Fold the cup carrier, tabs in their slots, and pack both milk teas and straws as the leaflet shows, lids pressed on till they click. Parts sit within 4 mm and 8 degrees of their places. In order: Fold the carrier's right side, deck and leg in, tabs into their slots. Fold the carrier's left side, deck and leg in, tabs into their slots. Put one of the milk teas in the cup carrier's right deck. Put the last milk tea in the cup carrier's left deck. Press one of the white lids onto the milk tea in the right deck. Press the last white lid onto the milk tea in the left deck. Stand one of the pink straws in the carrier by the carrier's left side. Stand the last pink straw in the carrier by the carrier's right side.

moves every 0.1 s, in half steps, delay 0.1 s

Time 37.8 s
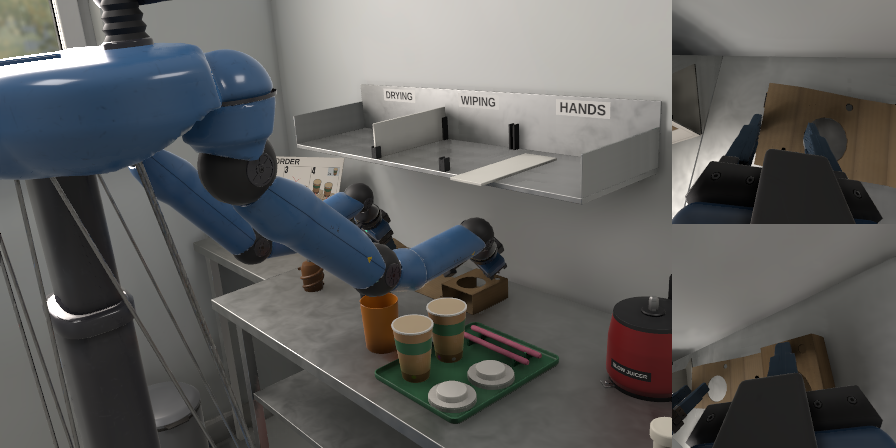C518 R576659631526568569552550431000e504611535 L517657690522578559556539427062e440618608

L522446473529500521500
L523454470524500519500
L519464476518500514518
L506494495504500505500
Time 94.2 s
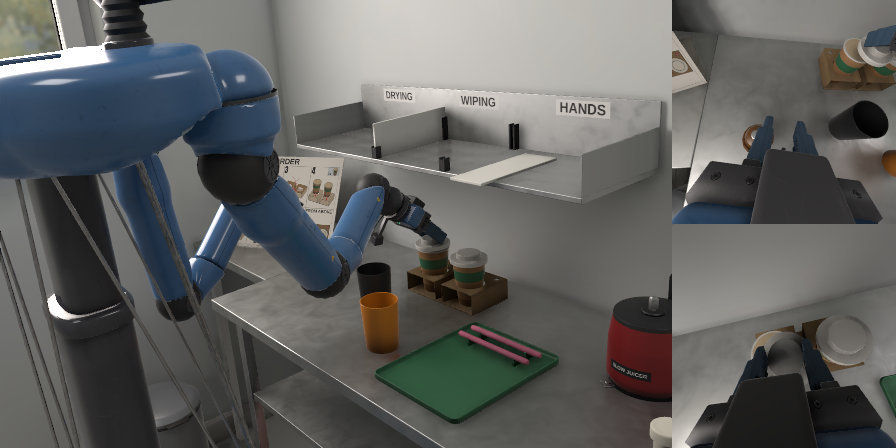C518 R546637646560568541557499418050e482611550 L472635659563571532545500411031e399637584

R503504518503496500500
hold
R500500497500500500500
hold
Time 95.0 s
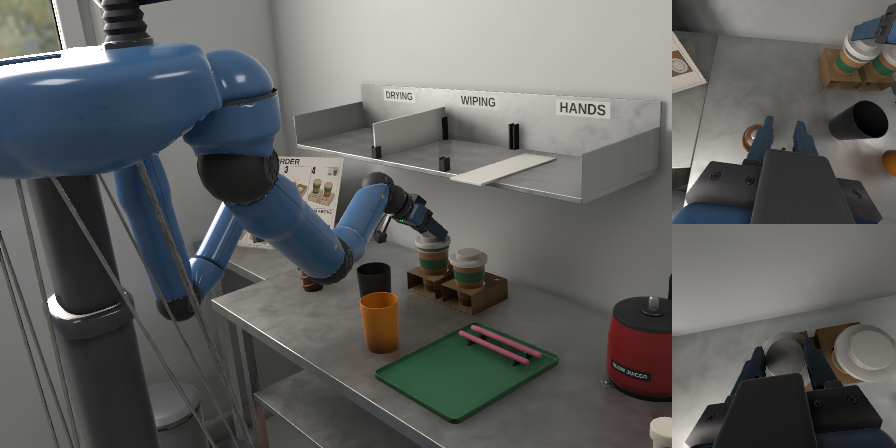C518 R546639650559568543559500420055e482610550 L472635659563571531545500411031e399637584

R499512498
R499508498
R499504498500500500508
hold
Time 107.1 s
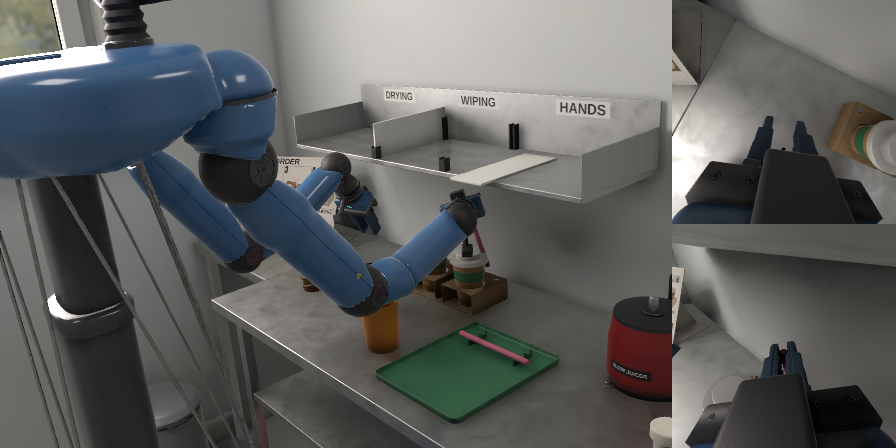C518 R563617650522513597596478481011e497616533 L507642678531586539578500438031e432623608

R453494573508496534500
R453500561503494530500
R461504545497494520500
R472506529494496509500
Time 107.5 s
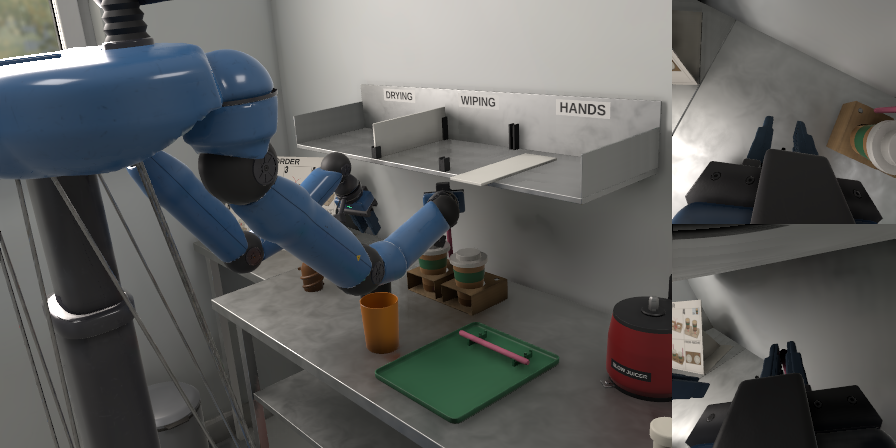C518 R553617663516514598599499484011e496611542 L507642678531586539578500438031e432623608

R485502514
hold
R500498500500498500500
hold
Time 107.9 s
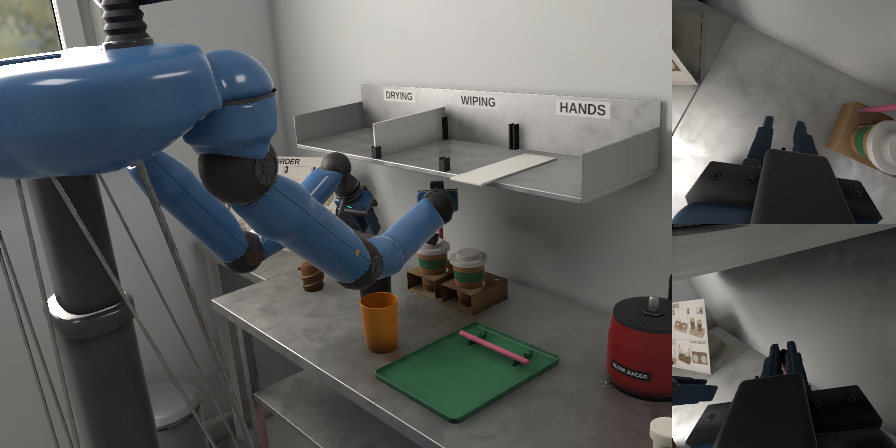C518 R552617665515516598599500485011e496610543 L507642678531586539578500438031e432623608

hold
R498506501500500497500
R500512503
R500516500
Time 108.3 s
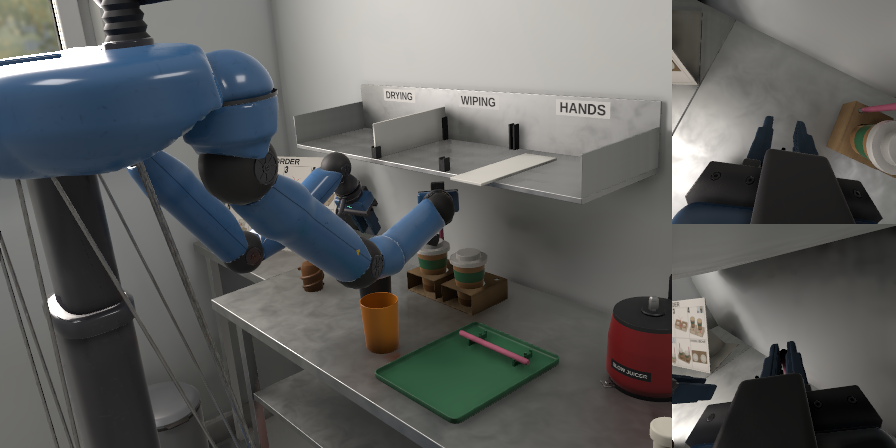C518 R552619666515515598599499485011e496609543 L507642678531586539578500438031e432623608

R500512500
R500514500
hold
hold
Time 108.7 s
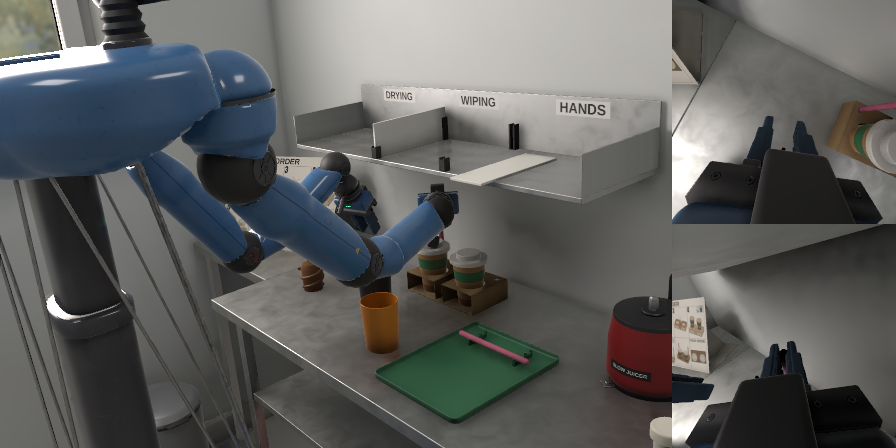C518 R552619666515514598599499485011e497609543 L507641678531586539578500438031e432623608

R500506500
R500498500
hold
R503500500500500503500
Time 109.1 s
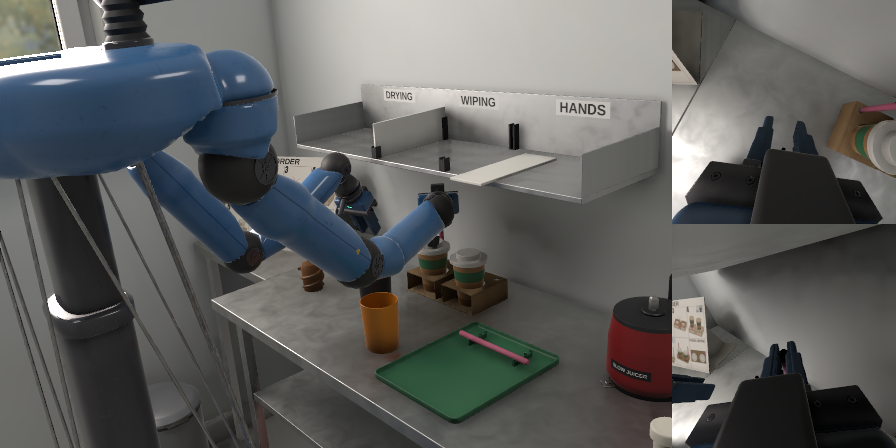C518 R552619666515515598599499485011e496609543 L507642678531587539578500438031e432623608

R502504499
R500510500
hold
hold
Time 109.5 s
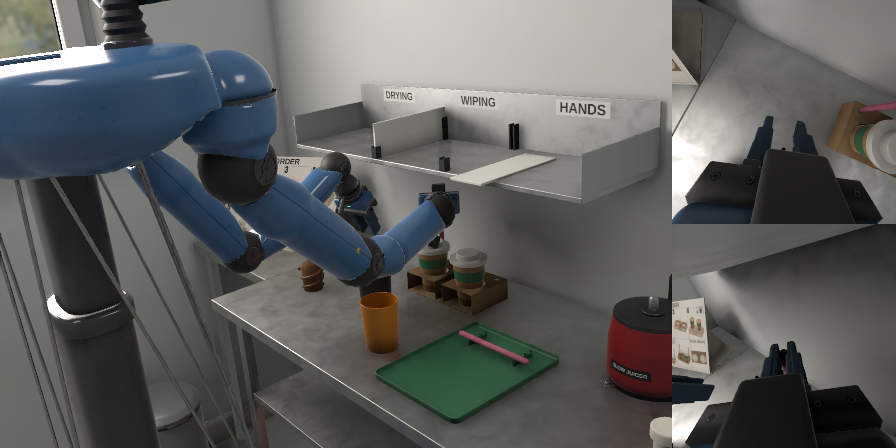C518 R552619666515515598599500485011e497609544 L507641678531586539578500438031e432623608

hold
R497502500 L501502502
R493498498
R494502499
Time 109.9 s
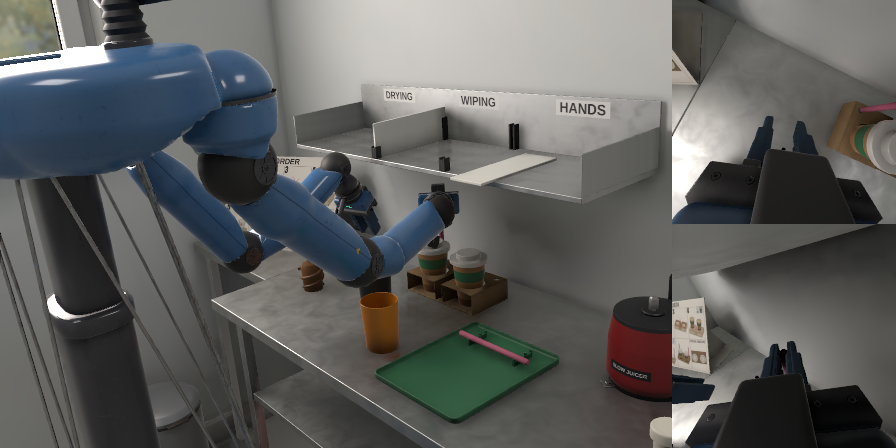C518 R552619666515515598599500485011e496610543 L507642678531586539578500438031e432623608

R497508500
R499506498
hold
hold
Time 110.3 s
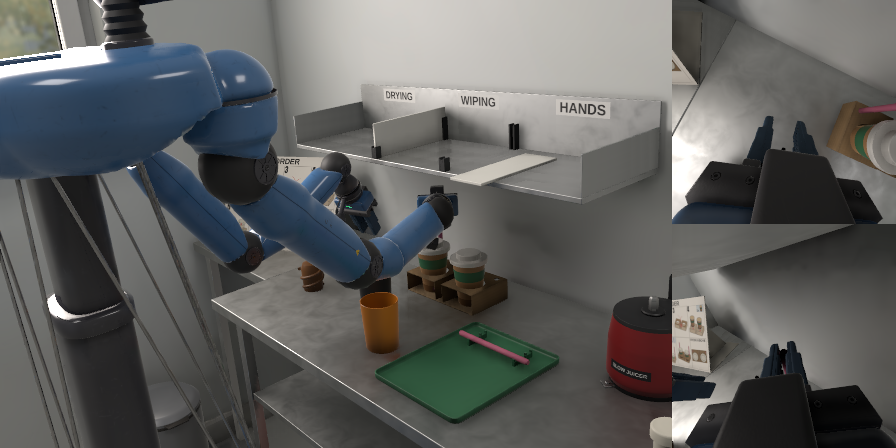C518 R551620666515515598599500485011e496610543 L507642678531586539578500438031e432623608

R500518500
R500536500
R500542500
R500540500
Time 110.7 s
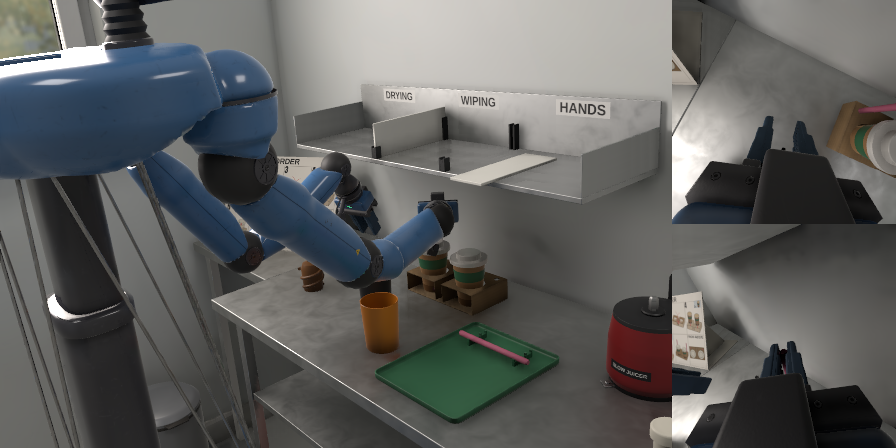C518 R551627666514515598599500485011e496609543 L507642678531586539578500438031e432623608

R500530500
R499520498
hold
hold
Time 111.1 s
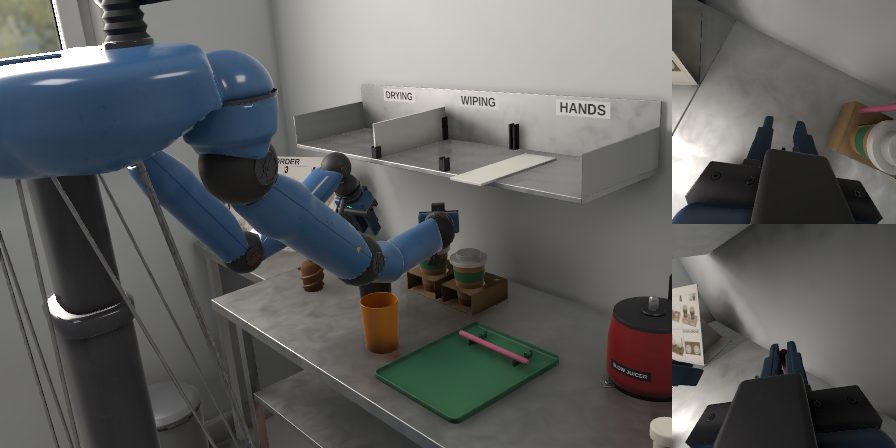C518 R551631665515515598599500485011e497609544 L507642678531586539578500438031e432623608

R500500500
hold
hold
R500500500500500500517
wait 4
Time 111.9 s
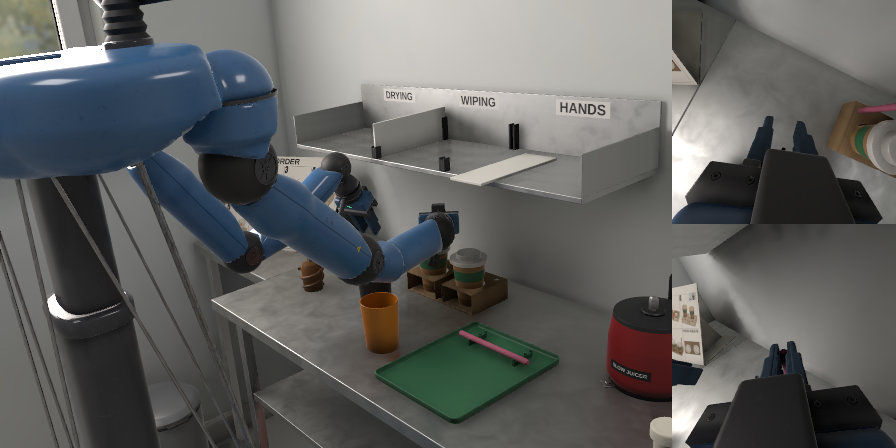C518 R551631666515515598599500485015e497608544 L507642678531586539578500438031e432623608

hold
hold
hold
R498492487 L501504482498494497493
R496486475 L507510460495488494500
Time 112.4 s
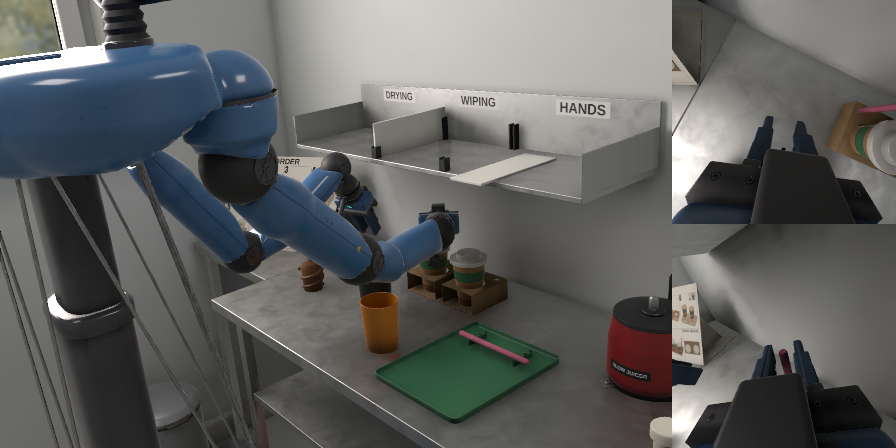C518 R551631665514515598599500485028e496610543 L507642678531586539579499438031e432623608

R495482466 L523508437491480492500
R494478462 L539502423488472491500
R502482456498496494500 L549504415484470492500
R511490452493494488500 L552506413481470494500
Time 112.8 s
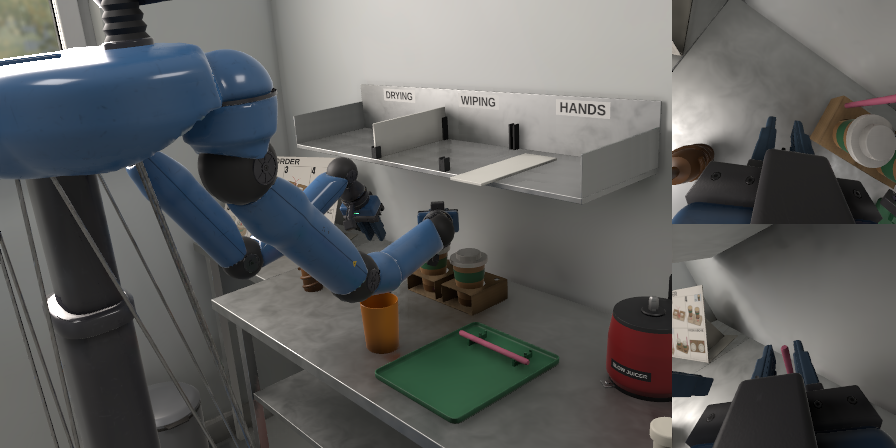C518 R550627658514516598599500486028e494617536 L513643664530587538588490453024e435624601

R522498446491492482500 L550510414481470494500
R531504441490488477500 L548512414481470494500
R538508441489488476500 L545516413479470496500
R543508445487488477500 L542518413478470497500
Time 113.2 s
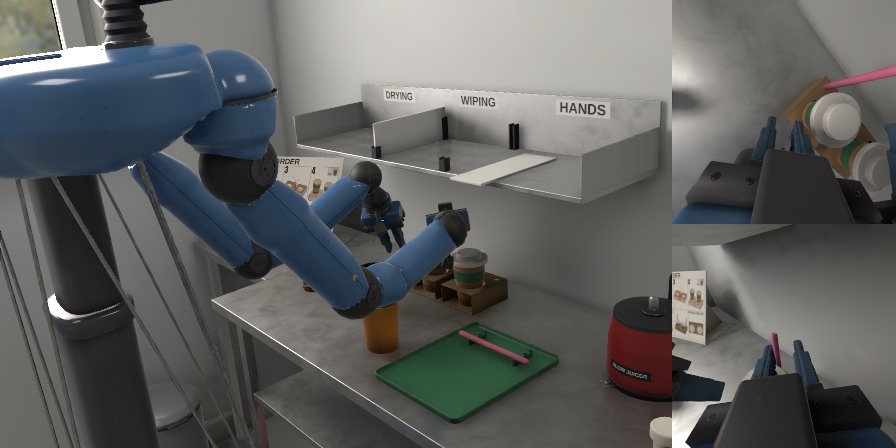C518 R556627646510521597598484493028e496619529 L524646645525591531595481477024e442622596

R545510446487488477500 L539522413479472498500
R546510448489486476500 L536526412479472498500
R549512448489486476500 L535528413479472498500
R547512447490488477500 L532530413477472500500
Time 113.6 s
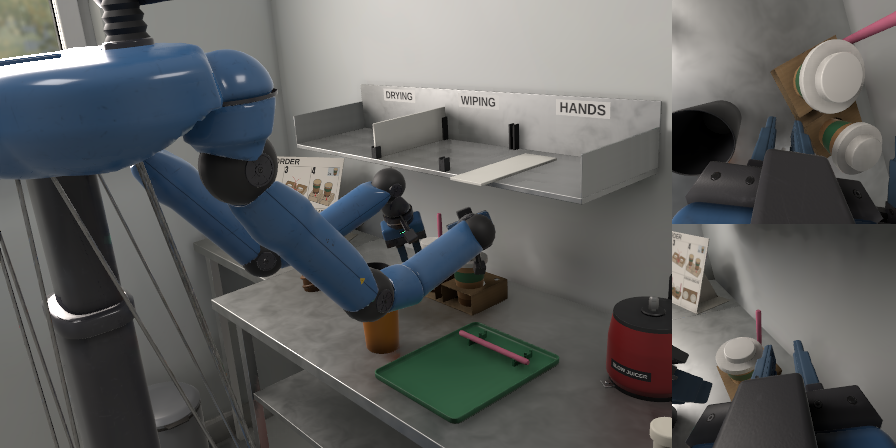C518 R566630634505528596594466505028e502618526 L532651625521595522598479502024e448619591

R546512448490488477500 L532528413477472500500
R547510449489488476500 L530528414477472500500
R547512449489488476500 L529528413476470501500
R546512448490488477500 L528528411477470503500
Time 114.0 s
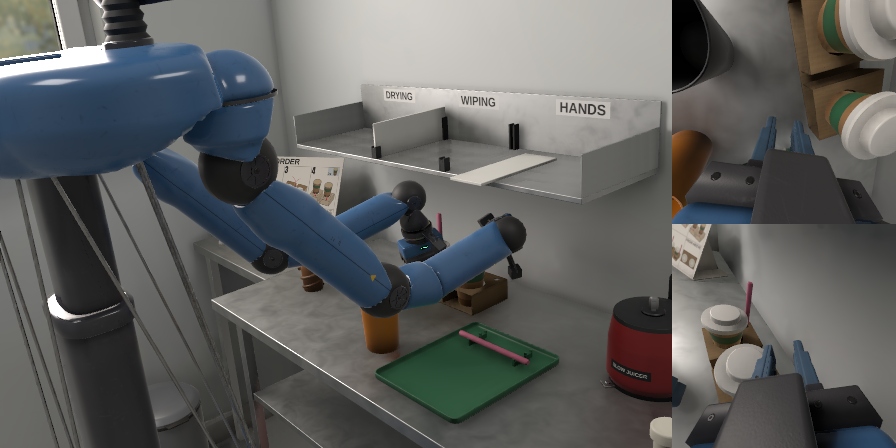C518 R576633622502535594585451516028e509614523 L539658606517598509595481527024e453615586

R546510448490486477500 L526526412478472504500
R549508448489488476500 L526522415478472504500
R545506453490490477500 L528516418478474504500
R535502461492490483500 L525510423479476506500
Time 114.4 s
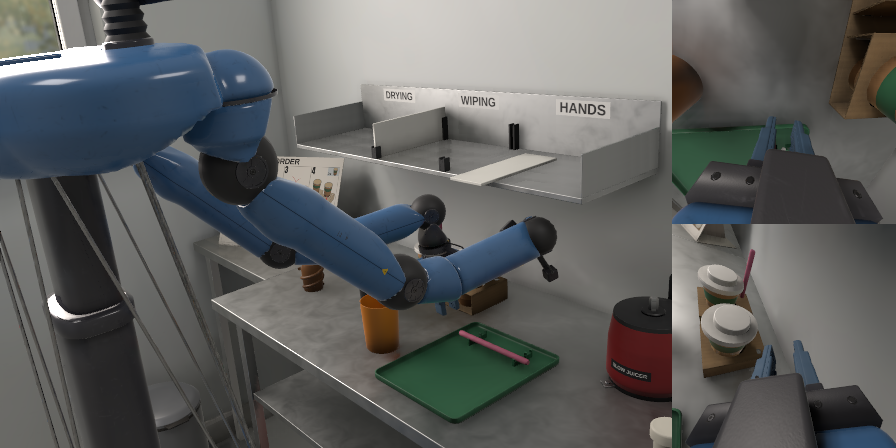C518 R587635611500541591573438528028e516610520 L545664587513599496587491549024e459610582

R524500472493494488500 L519496446485482506500
R515498484496496491500 L515484471491490504500
R506498495 L509486488
R502498499 L502494496498498501500
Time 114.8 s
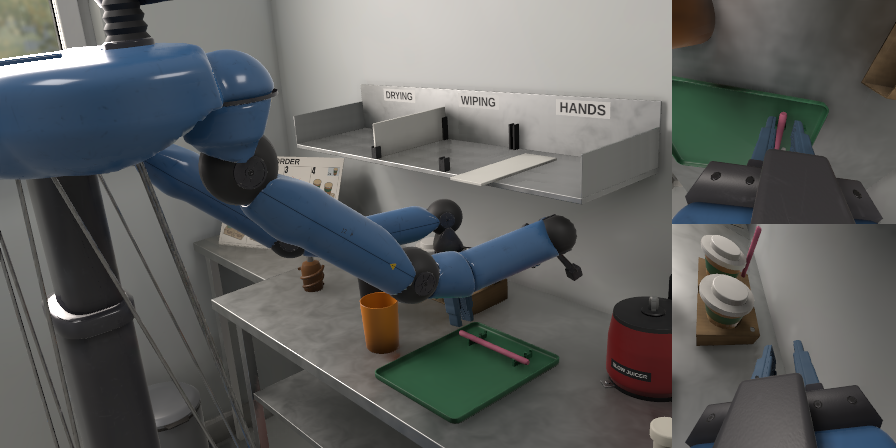C518 R592635605500545589566433534028e520607519 L550663577509599488581500559024e464604580

hold
hold
L499516498499502498500
L497530500
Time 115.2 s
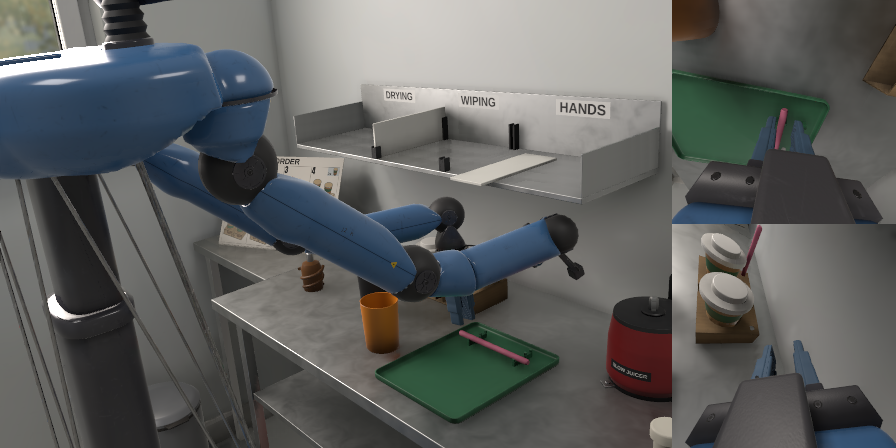C518 R592635605500545589566433534028e520607519 L550663576509599487580500560024e464604580

L498534501502502499500
L500530500
L500524500
L500518500
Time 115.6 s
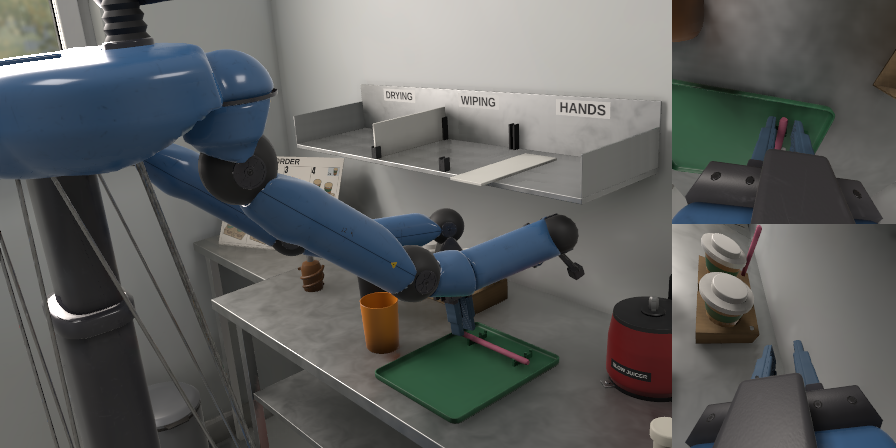C518 R592635605500545589566433534028e520607519 L550670576510599488581500559024e464604580

L500510500
hold
hold
L497500500500500500484
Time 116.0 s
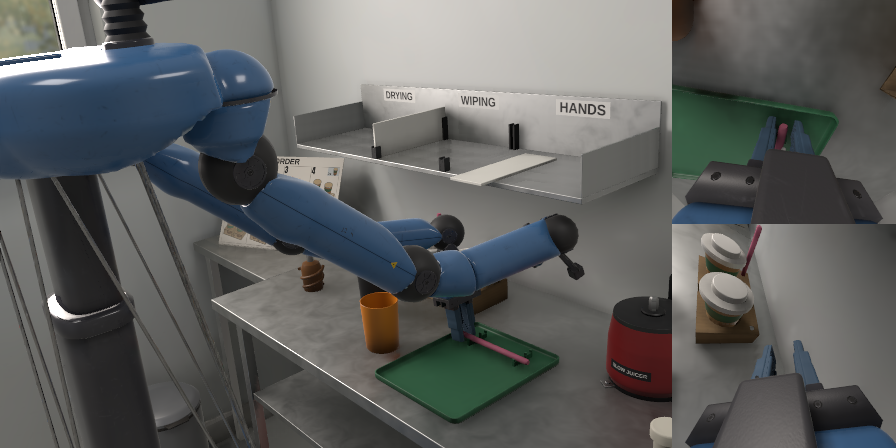C518 R592635605500545589566433534028e520607519 L550672577510599488581499559024e465604580

hold
hold
hold
hold
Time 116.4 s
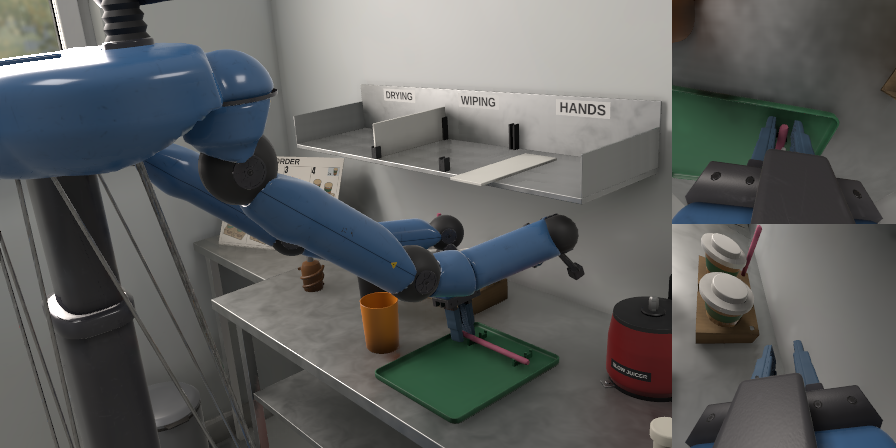C518 R592635605500545589566433534028e520607519 L549672576510599488581499559012e464604580

hold
hold
L500498500500500500497
L500498500500500500497
L500500500500500500497
L500500500500500500497
L500500500500500500504
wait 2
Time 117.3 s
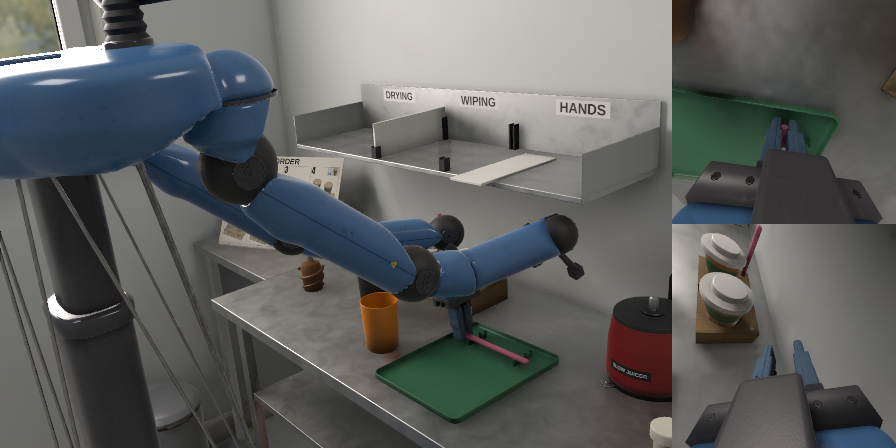C518 R592635605500545589566433534028e520607519 L549672576510599488581500559011e465604580

L500478500
L500460500
L499454498
L497458500502500499500
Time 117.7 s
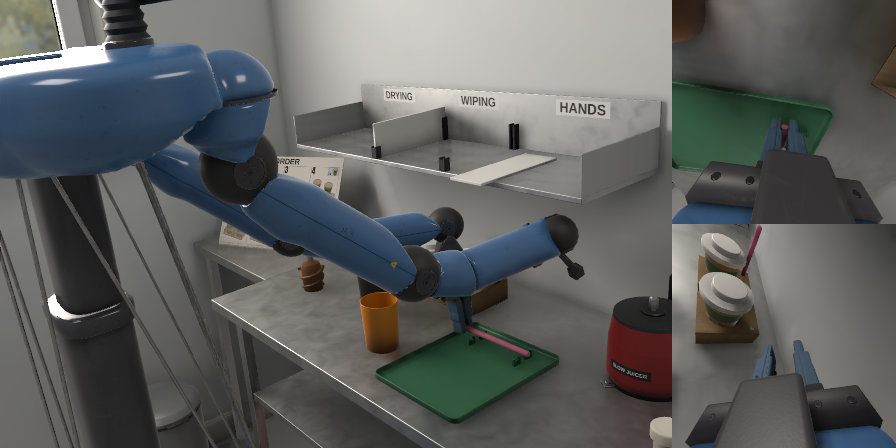C518 R592635605500545589566433534028e520607519 L550665576510599488581499559011e464605580

L498480504506504495500
L499502508513508490500
L502498516522512489500
L505482524529516488500
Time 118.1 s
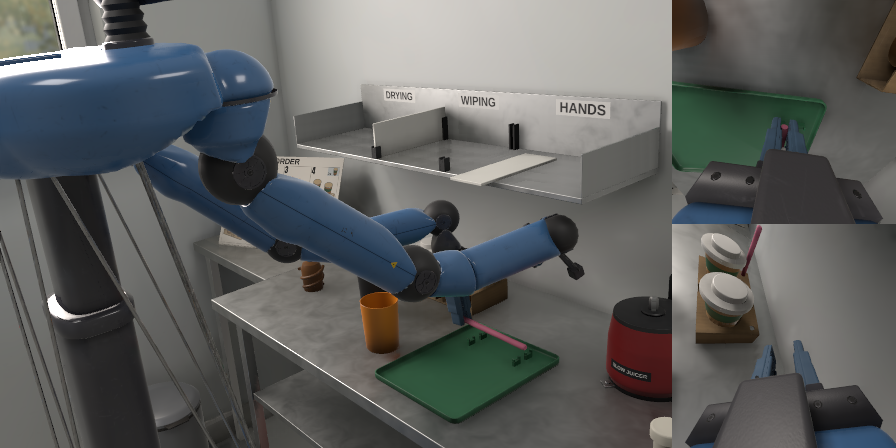C518 R592635605500545589566433534028e520607519 L550663578516599496584489553011e461609578

L508472527531518491500
L511466527531518491500
L515462529531518491500
L514464532532518493500
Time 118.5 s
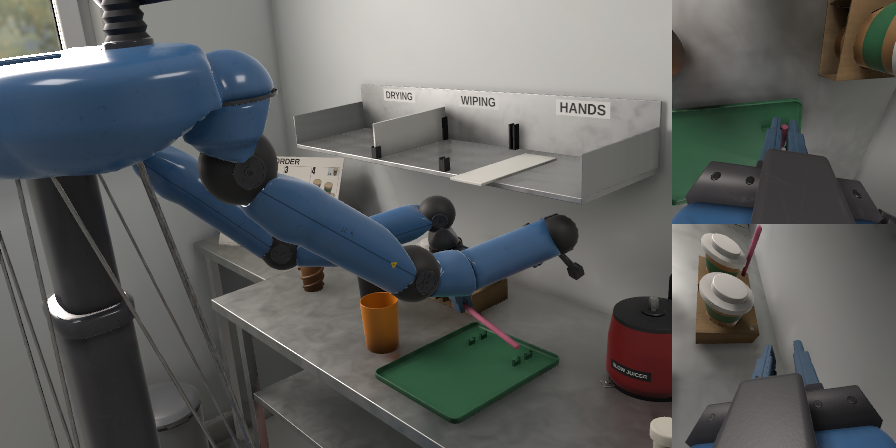C518 R592635605500545589566433534028e520607519 L552656585523596517589472537011e459610576

L517466532534518495500
L519466531534518495500
L521466532531518494500
L521466532531520494500
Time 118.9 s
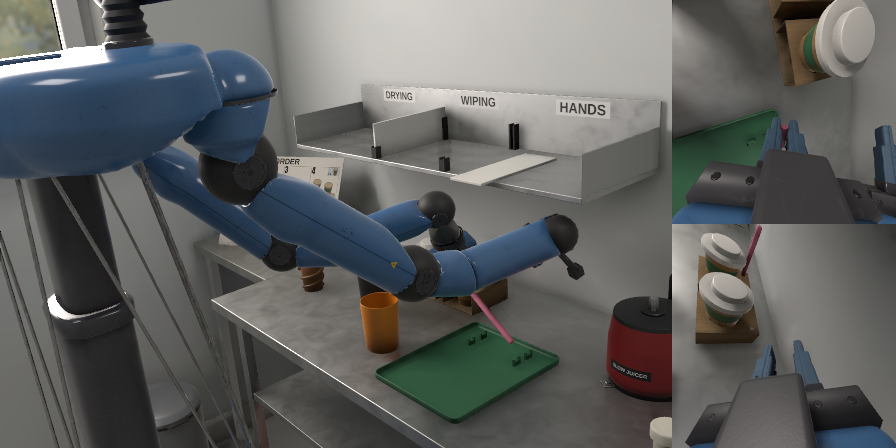C518 R592635605500545589566433534028e520607519 L556648592531588535591462516011e459610574

L524468532532520496500
L524470532532518496500
L526468531532518496500
L525468529532520496500
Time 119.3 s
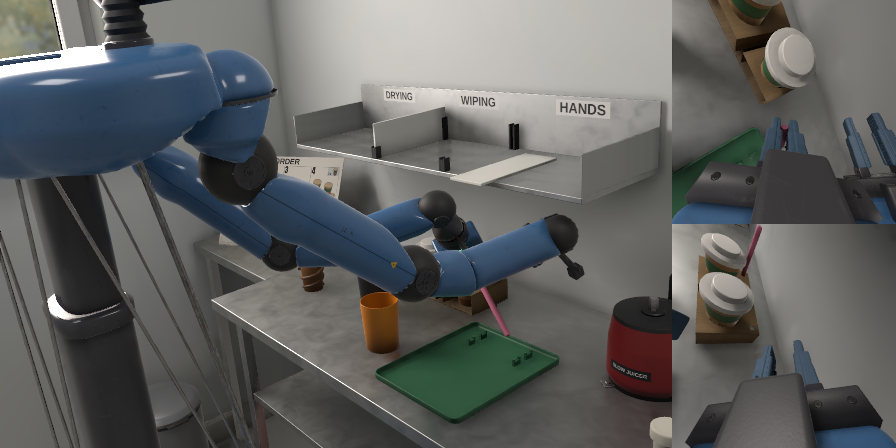C518 R592635605500545589566433534028e520607519 L562641599540577550591458492011e460610573

L525468529532520496500
L525470529532518496500
L525470529532518496500
L525468529533520497500
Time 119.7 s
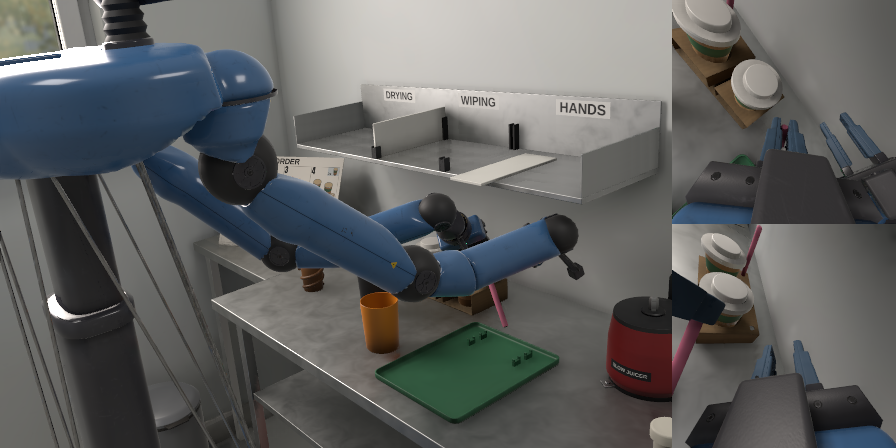C518 R592635605500545589566433534028e520607519 L567635605550562561587460469011e459610573

L525466529532520499500
L523468527530520497500
L523468527530520497500
L523468527532520499500
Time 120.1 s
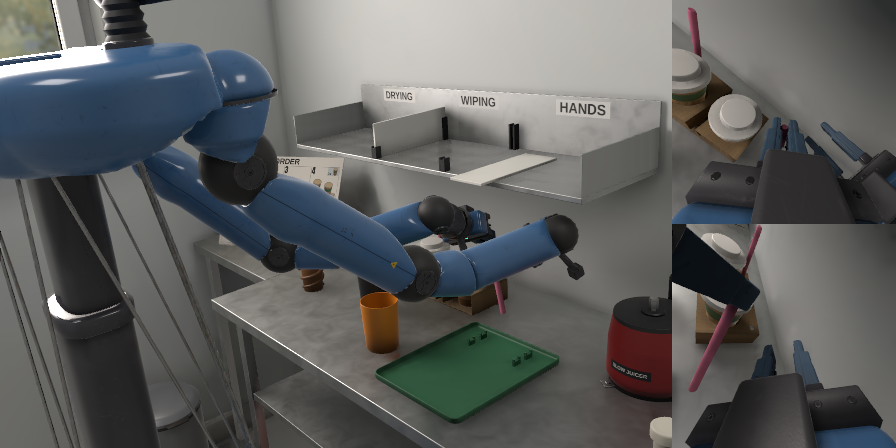C518 R592635605500545589566433534028e520607519 L573628611560546565580469448011e458611575

L523466527532520499500
L522468529530520497500
L520470533532520499500
L518472534532520499500
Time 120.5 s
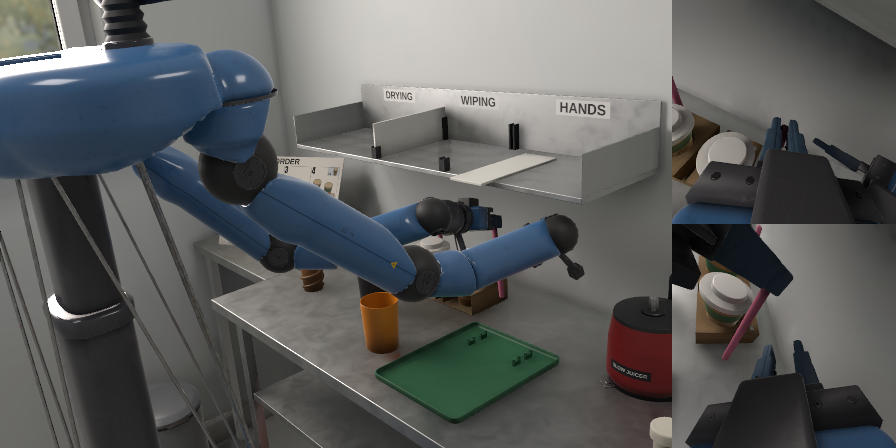C518 R592635605500545589566433534028e520607519 L578621618570530564570484431011e457612578

L513478538530520500500
L509484541527516499500
L503490533519512498500
L501494522512508499500
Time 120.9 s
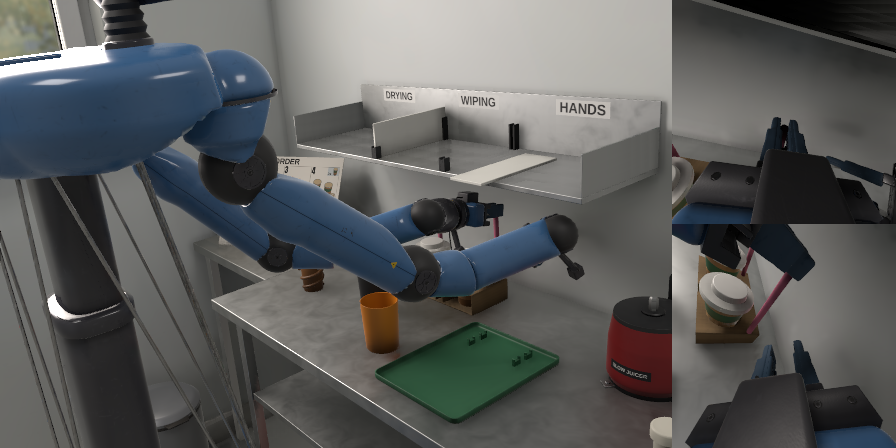C518 R592635605500545589566433534028e520607519 L580617625578518560562497421011e456613582

L498496511
hold
hold
hold
L500508500
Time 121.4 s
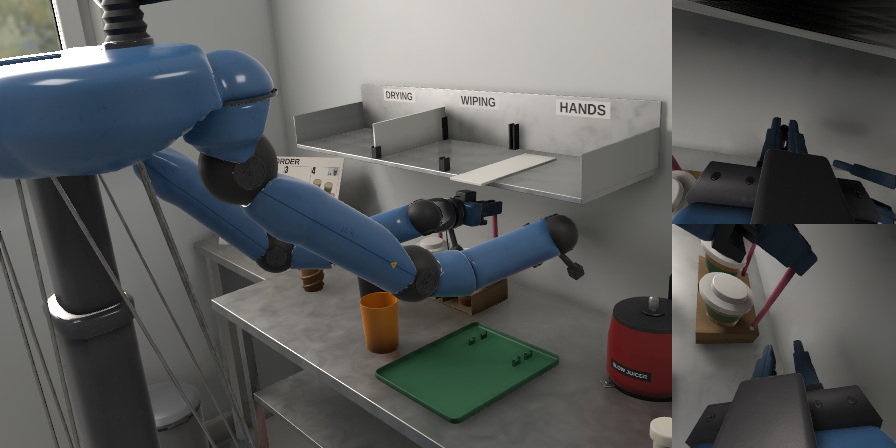C518 R592635605500545589566433534028e520607519 L580617628579516559560500420011e455614584

L500514500501500502500
L499516498
L499514498
L500510500
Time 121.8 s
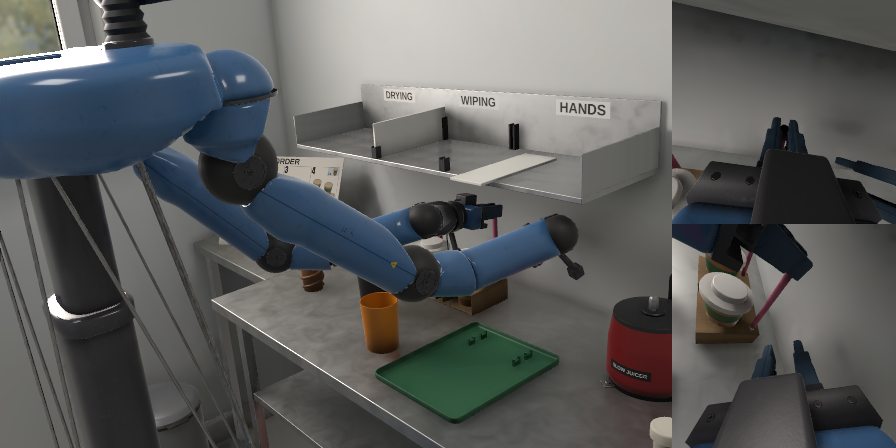C518 R592635605500545589566433534028e520607519 L580620627579516559560500420011e454614584

hold
hold
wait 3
L497498500
hold
